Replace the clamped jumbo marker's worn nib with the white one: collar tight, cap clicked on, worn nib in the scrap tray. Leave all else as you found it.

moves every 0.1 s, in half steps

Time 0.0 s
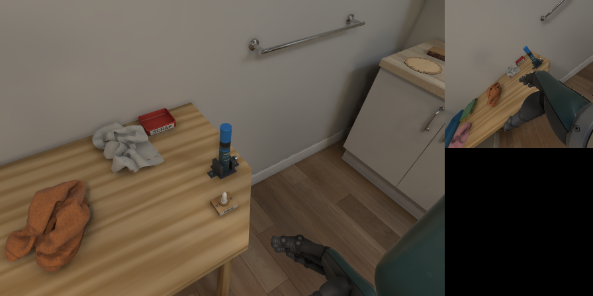C545 R530614298403525502503505600096t515488623i521606624m504606625r487607622l472604602e655593281

R497500500
hold
Ri501500500r500489501l500498501
Ri502500500m501500500r500458494l502476507
Rm502500500r502436467l506446496
Rm502500500r503447447l507438468
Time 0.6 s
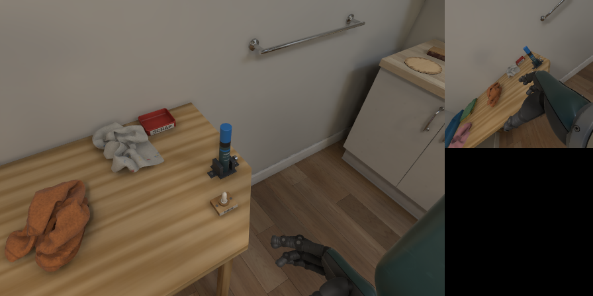C545 R530614298403525502503505600096t515488623i523605624m505606625r488565615l474579609e655593280

Ri501500500r502475452l504460454
hold
Rl501500485
Rr500500498l501500497
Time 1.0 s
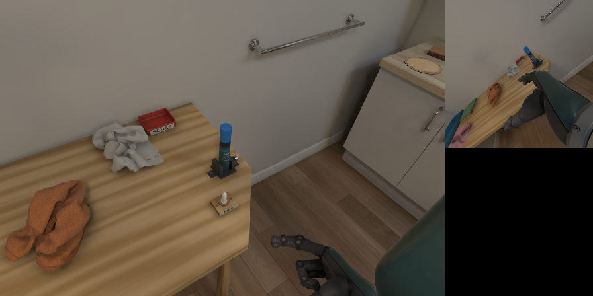C545 R529614298403525502503505600096t515488623i524605624m506606625r490540567l478539564e655593280

Rl501500498
R497498503503500500500
R493492507508498501500l500500498
R490486509513498502500l500500498
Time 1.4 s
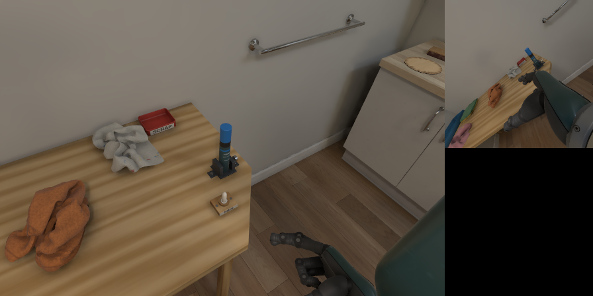C545 R529613299403525502503502600096t515488623i524605624m506606625r490540567l479539562e654593281

R485482513518496505500
R484476515524496506500e491514529
R481470517529496506500e488516538
R479462519535496506500e486516539
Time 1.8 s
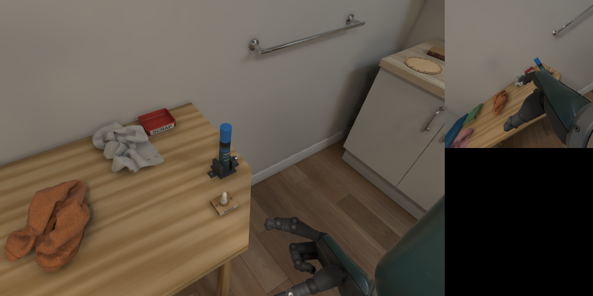C545 R526607302402520503500483598096t515488623i524605624m506606625r490540567l478539560e652596286

R476456518540494510500e485518543
R475452517546494510500e483518550
R475446514550492512500e480518555
R477442510554492513500e478516560
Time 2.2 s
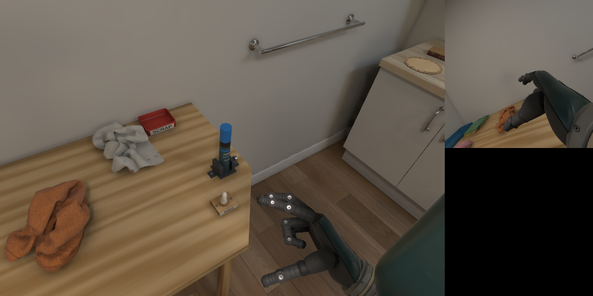C545 R521596306401512504498450587096t515488623i524605624m506606625r490540567l478539560e649600295

R478440506560494516500e475514565
R479438500564494518500e472512571
R481436493568494517500e470508575
R484438485573494519500
